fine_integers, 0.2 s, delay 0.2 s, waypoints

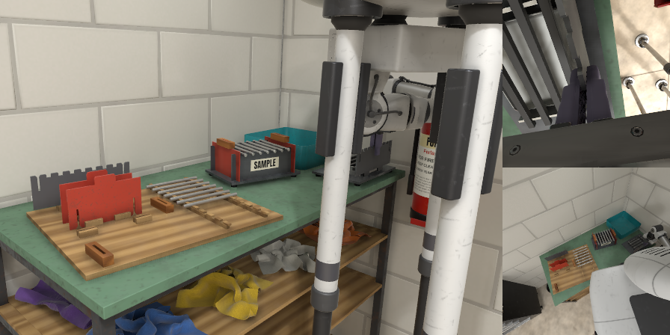R 549 -369 93, 0 0 -100, -94 -35 0, 4. Base. Camera -523 687 413, 85 -46 -26, -47 -88 2
54868,-36948,9285,25741,-17956,58,394,0,0,0

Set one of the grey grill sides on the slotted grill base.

54961,-36832,9030,25714,-17973,94,36,16,41,-5
